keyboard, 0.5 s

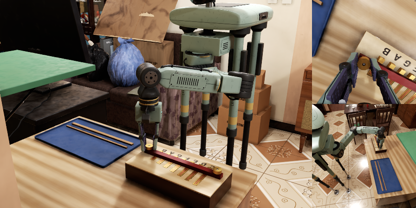R -25 515 970, 0 100 0, 99 0 -11, 25. Base. Camera 612, 0 35 93, 100 0 0

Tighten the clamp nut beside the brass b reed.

> r1 z15
